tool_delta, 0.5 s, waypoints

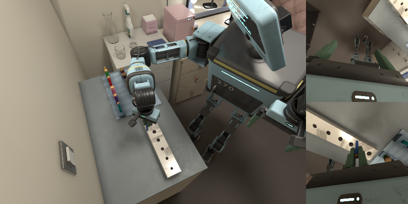R -36 677 354, 0 100 1, -91 0 40, 10. L 361 475 204, 0 100 0, -73 0 69, 110. Base. Camera 818, -1 82 58, 100 1 0

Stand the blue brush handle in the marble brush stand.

R614340512500501500490 L500500500500500500500 B500500500
